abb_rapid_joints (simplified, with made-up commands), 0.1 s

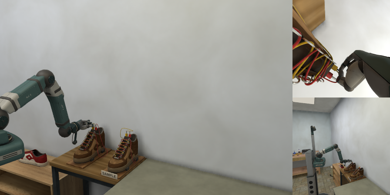R joints -12 61 106 -75 -85, 717 104 207, 90 -42 -7, 43 90 6, 0, tips 16 40 106, 19 52 108, 7 45 63. Torso joints 750. Camera -510 -1370 876, 74 62 -25, 64 -77 0
MoveAbsJ [-11.7,60.6,105.9,-75.2,-84.8], v10, fine, tool0;
g_MoveTo 0.0;
Set_thumb [16.0,39.7,106.3];
Set_index [19.3,52.1,108.4];
Set_middle [6.6,45.5,62.9];
Set_torso [749.8];

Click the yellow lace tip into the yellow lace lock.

MoveAbsJ [-11.7,61.4,105.4,-75.0,-84.9], v50, fine, tool0;
g_MoveTo 0.1;
Set_thumb [19.9,54.4,97.4];
Set_index [22.0,37.8,97.9];
Set_middle [6.6,45.5,62.8];
